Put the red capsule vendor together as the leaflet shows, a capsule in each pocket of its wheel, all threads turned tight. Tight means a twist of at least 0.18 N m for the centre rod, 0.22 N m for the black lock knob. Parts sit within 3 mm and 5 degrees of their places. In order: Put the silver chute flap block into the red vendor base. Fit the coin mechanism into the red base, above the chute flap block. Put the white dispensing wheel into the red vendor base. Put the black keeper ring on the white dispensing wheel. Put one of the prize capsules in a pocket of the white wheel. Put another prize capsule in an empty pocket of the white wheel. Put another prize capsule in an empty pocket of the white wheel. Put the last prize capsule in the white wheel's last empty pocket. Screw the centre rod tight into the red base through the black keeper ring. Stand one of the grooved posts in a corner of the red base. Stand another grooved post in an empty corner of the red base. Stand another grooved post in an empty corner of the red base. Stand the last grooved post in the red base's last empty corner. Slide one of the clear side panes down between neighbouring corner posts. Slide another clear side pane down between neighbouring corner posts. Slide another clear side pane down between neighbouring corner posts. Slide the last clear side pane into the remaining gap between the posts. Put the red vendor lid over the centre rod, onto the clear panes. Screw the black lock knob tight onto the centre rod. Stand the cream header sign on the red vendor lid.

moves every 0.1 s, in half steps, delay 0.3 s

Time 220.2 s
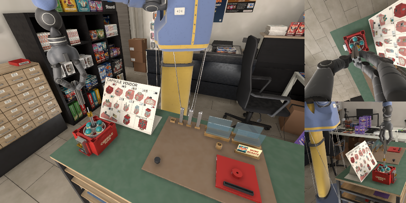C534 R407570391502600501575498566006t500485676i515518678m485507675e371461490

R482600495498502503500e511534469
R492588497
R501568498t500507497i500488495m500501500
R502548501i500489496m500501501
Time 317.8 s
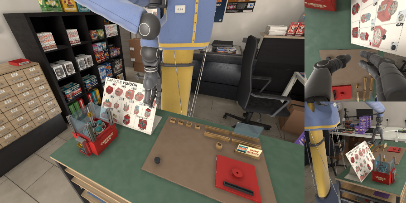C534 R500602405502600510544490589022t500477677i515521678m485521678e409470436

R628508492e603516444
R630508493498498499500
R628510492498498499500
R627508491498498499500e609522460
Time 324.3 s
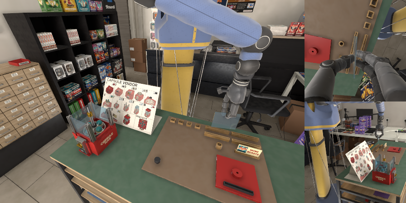C534 R590612393502599511518489598000t500489676i515509678m485509677e495481404

R375466496501468503500e407450520
R375468496501466503500e414448524
R378466495501466503500e412456527
R378466495501468503500e411460532
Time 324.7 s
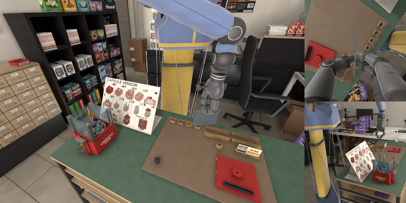C534 R562605392499599510494490599000t500489676i515509678m485509677e472471406

R378466495499468502500e412454537
R379468498499466502500e411458543
R380464496501466503500e411462546
R380464496501468503500e413464550
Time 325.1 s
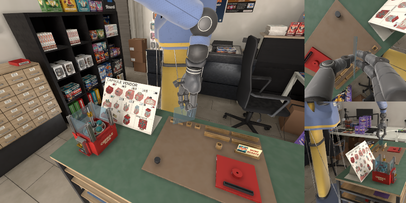C534 R534598391496600509469490595000t500489676i515509678m485509677e451460413

R378466495499468502500e418464554
R377466497499468502500e420468557
R379466498502468501500e421474560
R379466498502468501500e423476564
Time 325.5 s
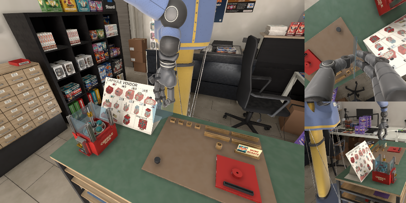C534 R507591390494600507446491584000t500489676i515509678m485509677e431451424

R377466497499468502500e427478566
R380466496499470502500e431482567
R380466496499472502500e432488570
R379468498499474502500e434500569
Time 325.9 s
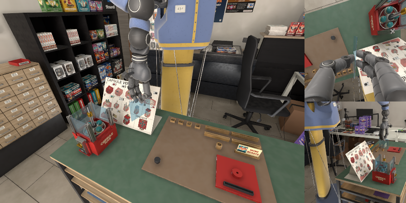C534 R479584389493600505427491568000t500489676i515509678m485509677e413443439

R381474497501480503500e430524569
R387482496501486503500
R403492497501490503500
R423502499499494502500e465530537
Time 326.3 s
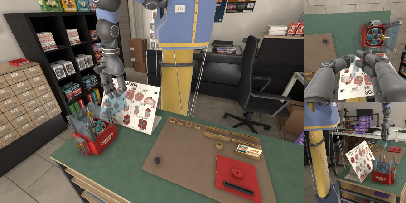C534 R451578388492600503415492551000t500489676i515509678m485509677e397440456

R451510501e472542524
R471516500e483536510
R490514501
R499510502
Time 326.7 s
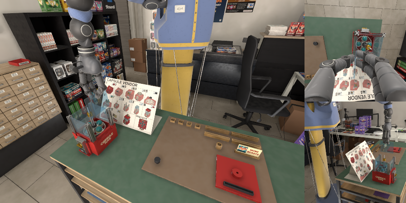C534 R431578387492600502411492546000t500489676i515509678m485509677e385446468

hold
R502500504
hold
hold
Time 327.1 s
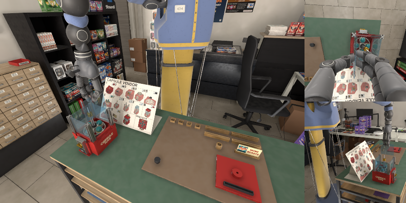C534 R428581387492600502411492546000t500489676i515509678m485509677e383450469

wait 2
R504496501
R506494502
hold
R505496503
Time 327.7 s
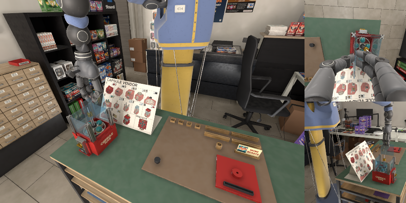C534 R428581387492600502411492546000t500489676i515509678m485509677e383451469

hold
R503496502
hold
hold
hold
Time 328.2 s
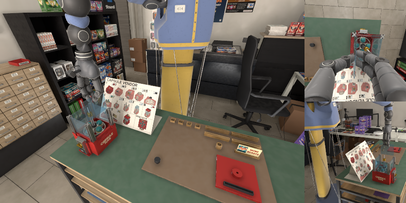C534 R429581387492600502411492546000t500489676i515509678m485509677e383451469

hold
R501498503
R501504503
R501508503501502498500
R502508501
R502506501
R503506502
R503506502
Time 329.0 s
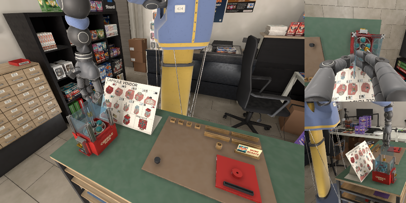C534 R429583387492600503412492546000t500489676i515509678m485509677e383451469

R503506502
hold
hold
R502500504
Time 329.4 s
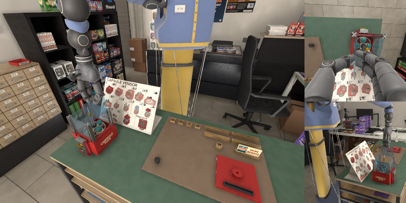C534 R429585387493600503412492546000t500489676i515509678m485509677e383452468

R502522504
R503544502e494548494
R503554502
R501558503497500501500
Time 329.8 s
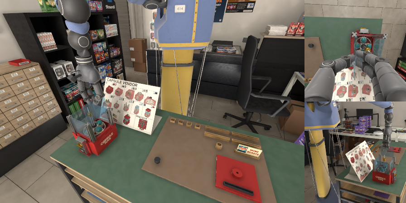C534 R429586387493600503412492546000t500489676i515509678m485509677e383453468

R503554502e500544493
R502550504e498552496
R502540504e497544498
R502532504
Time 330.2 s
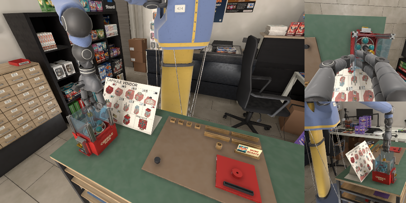C534 R429598387493600503412492546000t500489676i515509678m485509677e383461466

R502522504
R503514502
R504504501
R503502502
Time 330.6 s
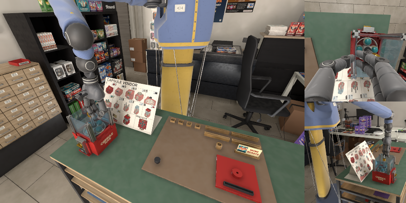C534 R429608387493600502412492546000t500489676i515509678m485509677e383469465

R501500503
R501500503
hold
hold
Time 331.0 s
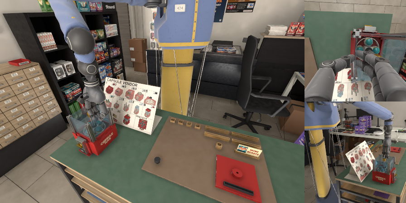C534 R429611387493600502412493546000t500489676i515509678m485509677e383471464

R502496501
hold
hold
hold
R502498504t500526486i500479490m500480490
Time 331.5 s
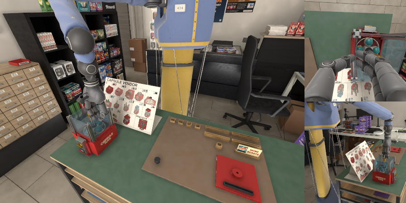C534 R429611387493600502412493546000t500489676i515509678m485509677e383471464

Rt500512494i500490496m500491496
R504500505t500499500i500501500m500501500
Rt500498500i500502500m500502500
Rt500497500i500503500m500503500
Rt500497500i500503500m500503500
Rt500493500i500508500m500507500
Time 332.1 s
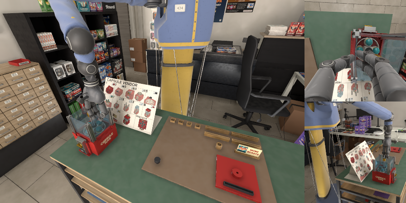C534 R429611387493600502412493546000t500488676i515510678m485510677e383471464

Rt500495500i500506500
R503496502
hold
Ri500501500
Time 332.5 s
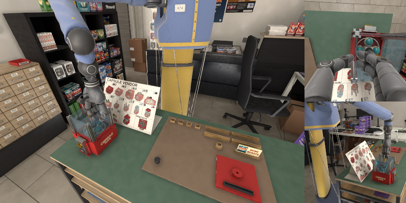C534 R429611387493600502412493546008t500484676i515514678m485514677e383471464

R502488501
R502474501
R509462501
R518458498
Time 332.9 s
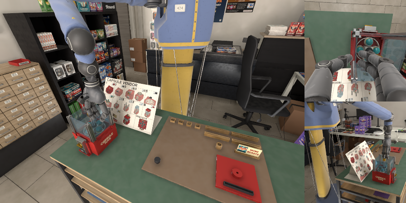C534 R429611387493600502412493546015t500480676i515518678m485518678e383471464

R534460492500504500500
R556468485502508501500t500497501i500502500m500502501
R582480478502518501500t500489501i500511500m500511501e542494444
R601492472500528500500t500484500i500516500m500516500e556498431
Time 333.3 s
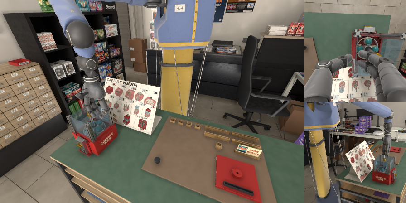C534 R430604386493600501412493546016t500480676i515519678m485518678e383468465

R612504469500540500500t500487500
R619512469499550497500
R620518468499558497500m500503500
R619522469499564497500
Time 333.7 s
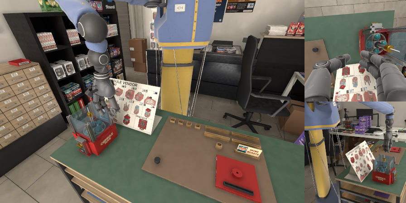C534 R447600381493600503419493558033t500471677i515527678m485527678e391466454

R620524468498568499500e573540434
R620524468498570499500e577542439
R622524466497570498500e576548445
R620526468497570498500e576550452
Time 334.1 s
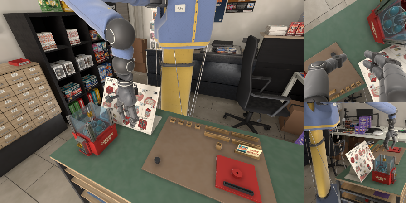C534 R473605373496600506451493587048t500464677i515535678m485534678e407473438

R620524468497570498500e579548454
R620526468498570499500
R619526469497570501500
R620524468496570499500
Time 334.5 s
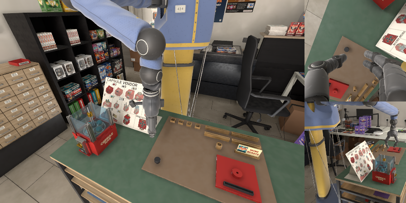C534 R499611365499600506502494600048t500464677i515535678m485534678e424482425

R620526468496570499500
R620526468497568501500e604550471
R620524468497568501500e609544474
R620526468497570501500e613546479
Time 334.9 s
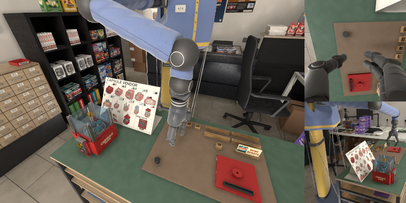C534 R526617357502600505553495584048t500464677i515535678m485534678e444494416

R619530469496566502500
R619530469496562502500
R615534469497554501500
R608540472497542501500
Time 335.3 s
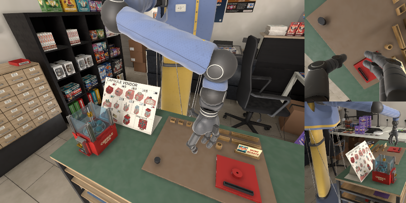C534 R552623349503600503589495546048t500464677i515535678m485534678e468504410

R593544476496530502500
R576546481494520501500
R552542484496510499500
R528536490497504501500
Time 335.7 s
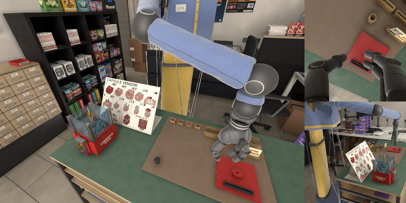C534 R577632342503600502600497506048t500464677i515535678m485534678e496513408

R512526496
R504514501
R499508502
hold
